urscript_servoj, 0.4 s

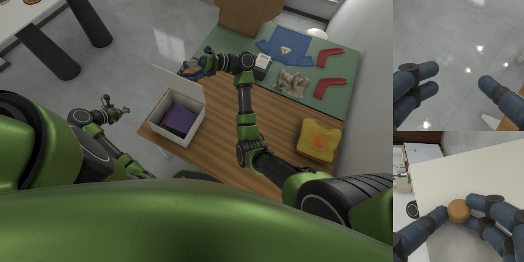R joints -14 21 94 103 -86 107, 508 128 321, -17 88 -44, 22 -40 -89, 13, tips 0 -17 145, 12 16 146, -12 9 146. L joints 55 -10 124 50 -104 46, 409 458 135, 63 27 -73, 22 -96 -17, 40, tips 0 29 146, 12 -28 146, -12 -28 147. Torso joints 621. Base. Camera 88 10 821, 35 5 -93, 15 -99 0
servoj([-0.2508, 0.3663, 1.6432, 1.7961, -1.5031, 1.8706]) # right
rq_move(230) # right
set_thumb([0.000, -0.017, 0.145]) # right
set_index([0.012, 0.016, 0.146]) # right
set_middle([-0.012, 0.009, 0.146]) # right
servoj([0.9570, -0.1829, 2.1660, 0.8753, -1.8181, 0.8057]) # left
rq_move(174) # left
set_thumb([0.000, 0.029, 0.146]) # left
set_index([0.012, -0.028, 0.146]) # left
set_middle([-0.012, -0.028, 0.147]) # left
set_torso([0.621])
set_base([0.000, 0.000, 0.0000])

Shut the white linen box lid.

servoj([-0.3126, 0.2772, 1.8233, 1.6648, -1.5221, 1.7849]) # right
rq_move(255) # right
set_thumb([0.000, -0.007, 0.141]) # right
set_index([0.012, 0.008, 0.143]) # right
set_middle([-0.012, 0.003, 0.144]) # right
set_base([0.000, 0.000, -0.0001])
